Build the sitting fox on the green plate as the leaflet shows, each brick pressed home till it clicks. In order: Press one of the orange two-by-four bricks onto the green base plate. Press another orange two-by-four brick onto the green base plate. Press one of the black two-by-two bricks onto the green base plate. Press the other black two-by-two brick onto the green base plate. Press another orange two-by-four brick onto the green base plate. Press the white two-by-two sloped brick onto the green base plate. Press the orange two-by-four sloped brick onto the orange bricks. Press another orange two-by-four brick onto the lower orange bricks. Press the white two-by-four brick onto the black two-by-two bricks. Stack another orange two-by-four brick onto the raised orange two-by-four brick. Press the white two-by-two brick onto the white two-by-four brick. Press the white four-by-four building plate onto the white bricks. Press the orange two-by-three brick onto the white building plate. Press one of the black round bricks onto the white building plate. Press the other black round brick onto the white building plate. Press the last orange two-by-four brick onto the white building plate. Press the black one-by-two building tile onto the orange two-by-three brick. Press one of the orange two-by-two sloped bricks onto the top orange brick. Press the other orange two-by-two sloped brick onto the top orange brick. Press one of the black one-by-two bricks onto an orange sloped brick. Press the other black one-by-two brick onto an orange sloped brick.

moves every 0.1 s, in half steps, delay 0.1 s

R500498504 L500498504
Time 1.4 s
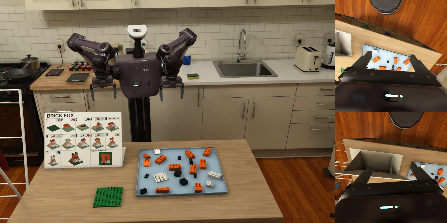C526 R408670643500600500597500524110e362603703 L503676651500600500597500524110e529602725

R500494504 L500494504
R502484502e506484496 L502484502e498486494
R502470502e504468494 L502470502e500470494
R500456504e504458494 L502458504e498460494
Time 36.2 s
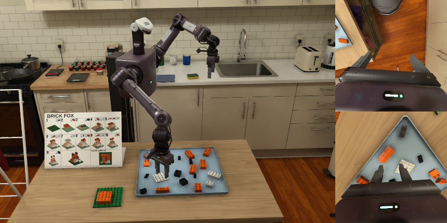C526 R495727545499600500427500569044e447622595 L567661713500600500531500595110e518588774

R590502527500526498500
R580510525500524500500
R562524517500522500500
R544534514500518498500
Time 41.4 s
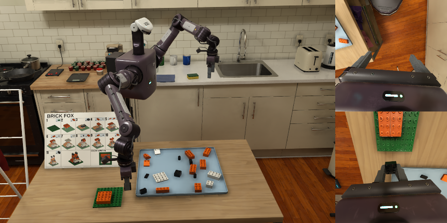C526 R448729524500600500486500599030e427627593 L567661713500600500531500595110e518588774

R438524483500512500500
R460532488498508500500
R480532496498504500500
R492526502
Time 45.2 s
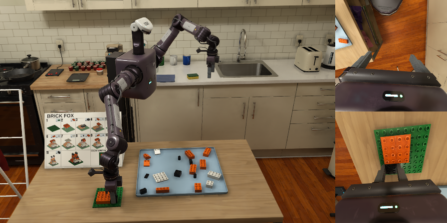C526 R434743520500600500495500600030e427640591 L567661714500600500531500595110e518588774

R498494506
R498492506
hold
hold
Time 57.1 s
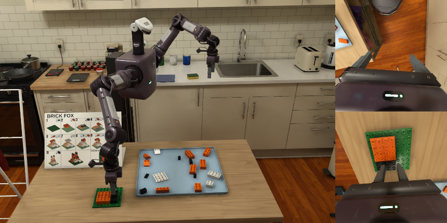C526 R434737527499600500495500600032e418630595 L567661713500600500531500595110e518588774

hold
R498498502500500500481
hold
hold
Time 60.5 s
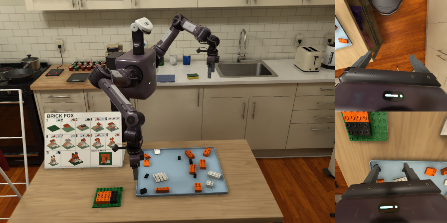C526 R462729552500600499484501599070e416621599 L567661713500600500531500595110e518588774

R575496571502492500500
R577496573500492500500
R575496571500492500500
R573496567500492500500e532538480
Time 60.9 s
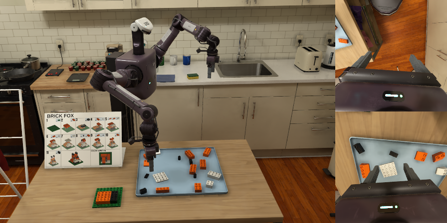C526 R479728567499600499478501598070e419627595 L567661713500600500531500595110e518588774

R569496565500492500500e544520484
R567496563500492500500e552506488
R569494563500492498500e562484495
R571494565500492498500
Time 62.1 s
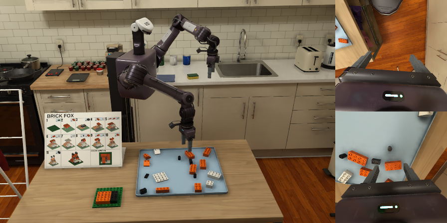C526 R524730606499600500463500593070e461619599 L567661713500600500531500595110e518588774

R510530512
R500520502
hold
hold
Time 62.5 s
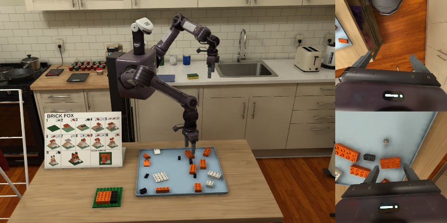C526 R527737609500600500461500592070e467622600 L567661713500600500531500595110e518588774

R498498502
hold
hold
hold
R498498500
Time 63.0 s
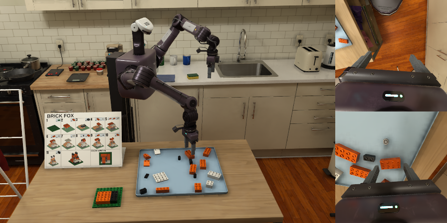C526 R527737609500600500461500592070e467622600 L567661713500600500531500595110e518588774

hold
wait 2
R500498502
hold
hold
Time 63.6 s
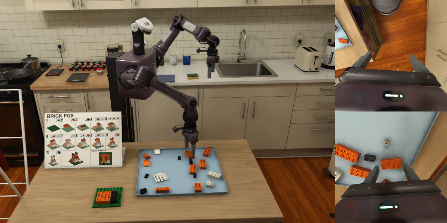C526 R527737609500600500461500592070e467622600 L567661713500600500531500595110e518588774

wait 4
R498506502
R498512500500498500500
R498514500
R498514502
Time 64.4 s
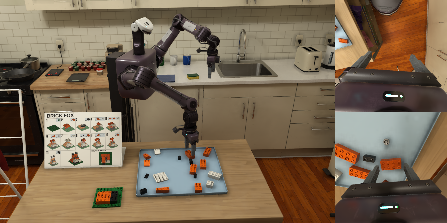C526 R527739609500600500461500592070e468623600 L567661713500600500531500595110e518588774

hold
R498502502
R498498502500500500460
R498498502500500500460
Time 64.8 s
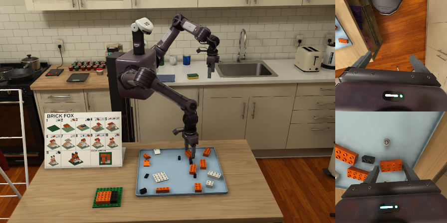C526 R527741609500600500460500592070e469624600 L567661713500600500531500595110e518588774

R498498502500500500460
R498498502500500500460
R498498502500500500460
R498498502500500500490
R498498502498500500490
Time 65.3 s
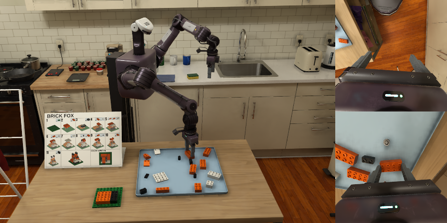C526 R527741609500600500460500592056e469624600 L567661713500600500531500595110e518588774

R498498502498500500490
hold
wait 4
R498484504
R498470502
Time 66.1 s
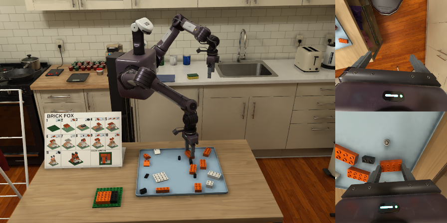C526 R527741609500600499460501592056e468623600 L567661713500600500531500595110e518588774

R496450500500496500500
R486438494500490500500
R462444478500484500500
R438462459500480500500
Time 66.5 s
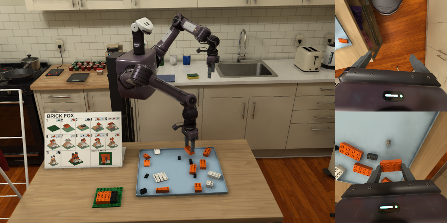C526 R525730607500600499455501590056e460618599 L567661713500600500531500595110e518588774

R419480445500476502500
R411492441500472502500
R411496439500472500500
R411496439498472500500
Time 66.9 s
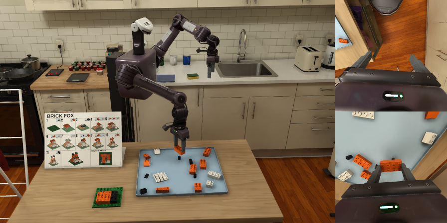C526 R510726597500600500441500581056e445618596 L567661713500600500531500595110e518588774

R413496443498474502500
R415498447498474502500
R413498445498474502500e442486515
R409496441498472500500e458458526
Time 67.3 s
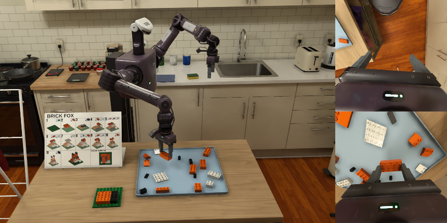C526 R490726583500600500424500565056e422622596 L567661713500600500531500595110e518588774

R407494439498472500500
R407496441500474502500
R407498439500474502500
R409498439500472500500
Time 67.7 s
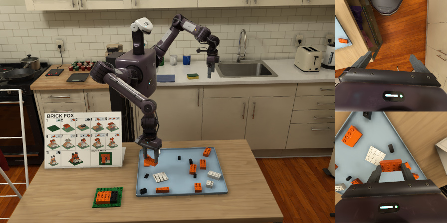C526 R473726571500600500414500550056e417614601 L567661713500600500531500595110e518588774

R409496441500472500500
R409496441498472500500
R409496441498472500500
R411496441500472500500
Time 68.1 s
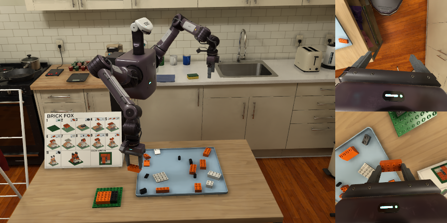C526 R450726555500600500404500529056e414608606 L567661713500600500531500595110e518588774

R413498443500472500500
R415502445498474500500
R422508449498476502500
R432514457500478502500
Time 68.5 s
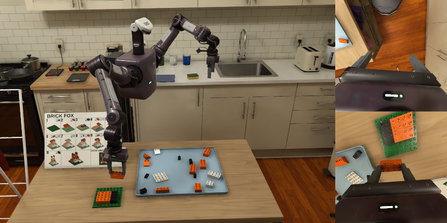C526 R434726544500600500401500511056e415609605 L567661713500600500531500595110e518588774

R450524468500482500500
R466532480498486500500
R482532492498490500500
R494526498
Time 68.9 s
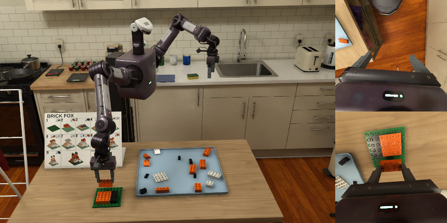C526 R422731536500600500400500496056e416615601 L567661713500600500531500595110e518588774

R498520502
R500516504
R500510504
hold
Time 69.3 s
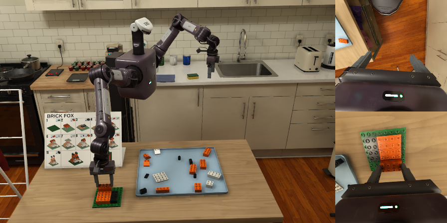C526 R422737535500600500400500494056e416619599 L567661713500600500531500595110e518588774

hold
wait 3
R498500502
R496502500
R496504500
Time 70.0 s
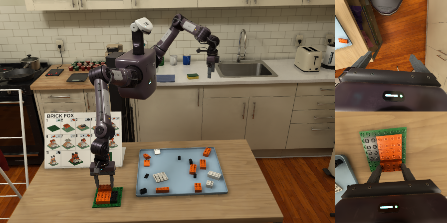C526 R422737535500600499400500494056e416619599 L567661713500600500531500595110e518588774

R498502498
R500502500
R500504502
R498506502
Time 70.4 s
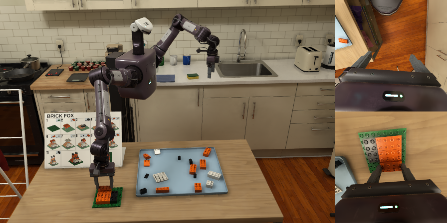C526 R421739535500600499400500495056e416621598 L567661713500600500531500595110e518588774

R498508502
R498510504
R498514504
R500518504
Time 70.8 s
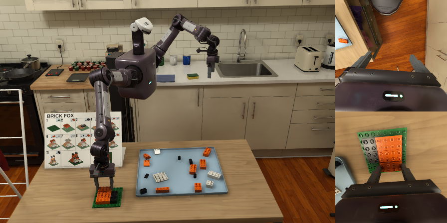C526 R421740535500600499400500494056e416621598 L567661714500600500531500595110e518588774

R500522504
R498526504
R498526504
R500526504
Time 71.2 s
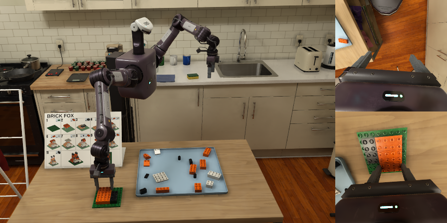C526 R421740534500600499400500495056e417623597 L567661714500600500531500595110e519588774

R500530504
hold
hold
hold
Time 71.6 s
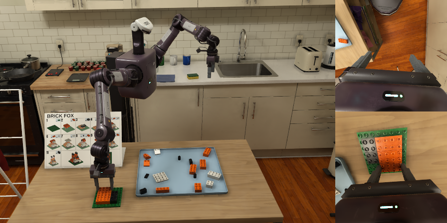C526 R421741534500600498400500495056e417623597 L567661714500600500531500595110e519588774

R498514504
R498500504502500500510
R500496504502500500508
hold
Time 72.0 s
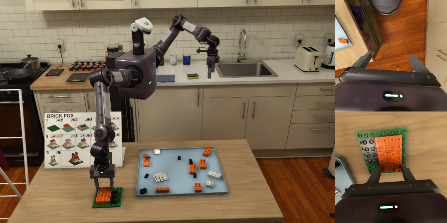C526 R421741534500600499400500495056e416622598 L567661713500600500531500595110e518588773

hold
hold
R498496504
R498496502
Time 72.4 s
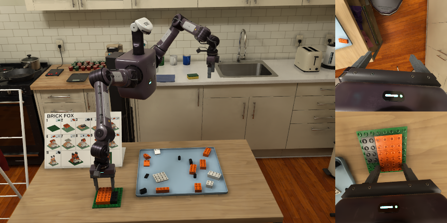C526 R422740535500600499400500495064e416622598 L567661713500600500531500595110e518588774

R498486502
R500472506500504500500
R510456522500514500500
R524450540500524500460
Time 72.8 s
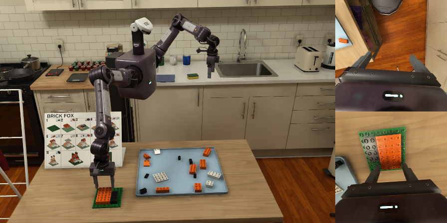C526 R423735536500600500400500499064e416617600 L567661713500600500531500595110e518588774

R541462564500532500460
R553480582500536500460
R559490587500538500500
R559494589500538500469
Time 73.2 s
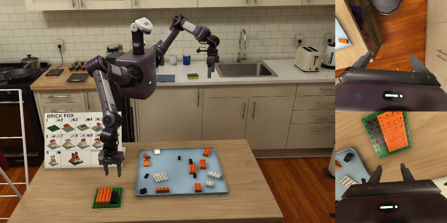C526 R434729552499600499403500525039e411609607 L567661714500600500531500595110e518588774

R559496589500538498500
R557496589500538498500
R559494589502536500500
R559494589502536500500
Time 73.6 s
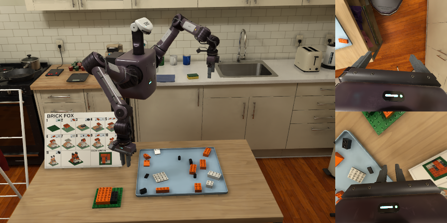C526 R445729569500600499413500549022e407607610 L567661713500600500531500595110e518588774

R561496589500538500500
R559496589500538500500
R559496587500538498500e506518484
R559496589500538498500
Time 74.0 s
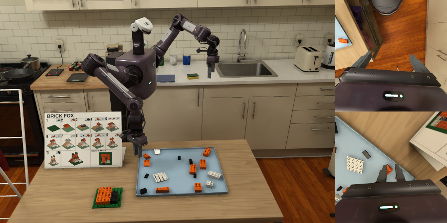C526 R460728590500600499432501574022e406609609 L567661713500600500531500595110e518588774

R557496589502538500500
R557496587502538500500
R557502585500538500500
R553510578500536500500
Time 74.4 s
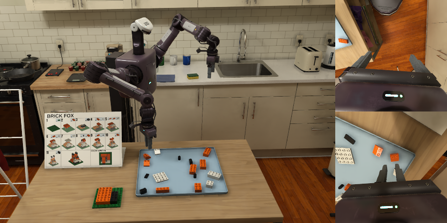C526 R473728609499600499456501590022e410620601 L567661713500600500531500595110e518588774

R543524564500530500500
R528536548500526500500
R514536528500516498500
R502530512500508498500
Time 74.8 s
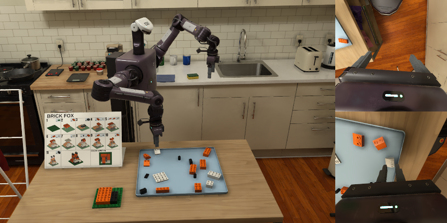C526 R480734619500600499473501596022e417639593 L567661713500600500531500595110e518588774

R498516504500502500500
hold
hold
hold
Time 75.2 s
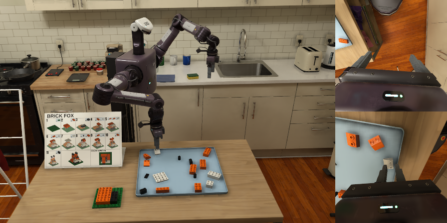C526 R481737619500600500474500597022e418641593 L567661713500600500531500595110e518588774

hold
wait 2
R498506500
R498514500
R498518500
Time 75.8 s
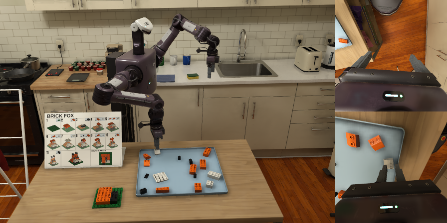C526 R480738619500600499474500597022e418641593 L567661713500600500531500595110e518588774

R498516500
hold
hold
hold
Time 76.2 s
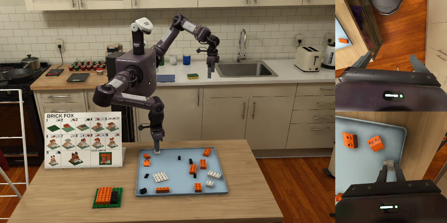C526 R480741619500600500474500597022e419643592 L567661713500600500531500595110e518588774

R498498502500500500478
hold
hold
hold
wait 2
